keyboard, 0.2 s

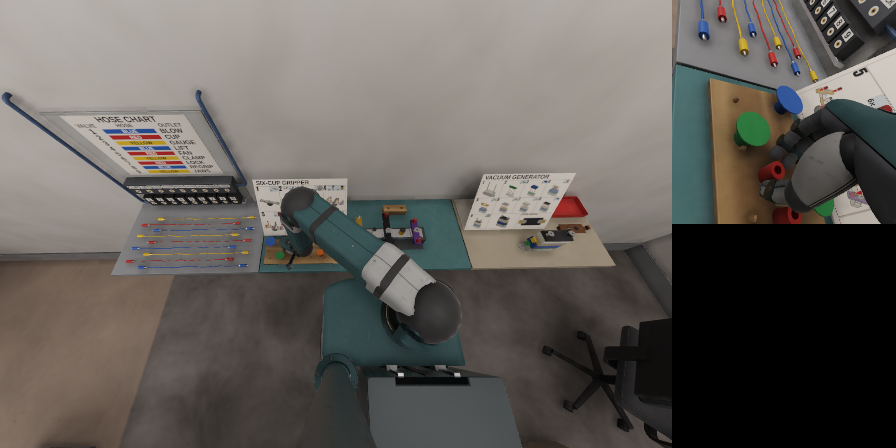R -220 1011 389, 0 100 0, -74 0 67, 23, tips 15 28 124, 24 66 126, 6 66 125. Head 0 62. Camera 1037, 0 88 47, 100 0 0

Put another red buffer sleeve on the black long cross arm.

> x10 thumb 0 5 0 index 0 -5 0 middle 0 -5 0
